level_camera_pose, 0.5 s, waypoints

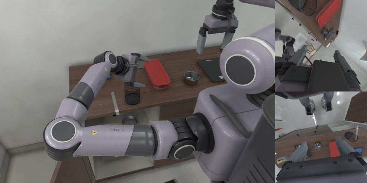R 281 398 676, 0 100 0, -97 0 -25, 94. L 25 506 666, 63 59 51, 22 -76 61, 94. Camera 1556, 0 68 74, 100 0 0
R570600419500600500403500475094 L506626417563559551522424561094

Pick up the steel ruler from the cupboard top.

L505635425559522578463421550094
